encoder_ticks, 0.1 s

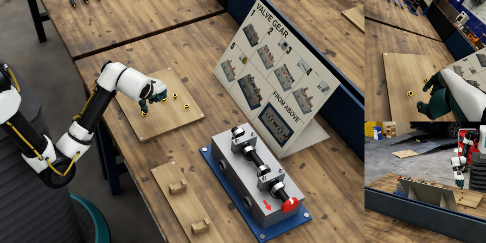R joints 7 12 123 28 -93 -16, 436 -220 63, 0 0 -100, 88 48 0, 14, tips 15 26 124, 15 67 125, 6 44 75, -10 40 66, -21 39 59. Torso joints 401. Base. Camera -161 -1059 1197, 43 48 -76, 75 -66 0
2129,2189,3445,2361,993,1870,14,15,26,124,15,67,125,6,44,75,-10,40,66,-21,39,59,401,0,0,2048

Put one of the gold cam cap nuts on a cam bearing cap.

2120,2118,3433,2300,990,1822,14,15,26,123,16,67,125,6,44,75,-10,40,67,-21,39,59,401,0,0,2048
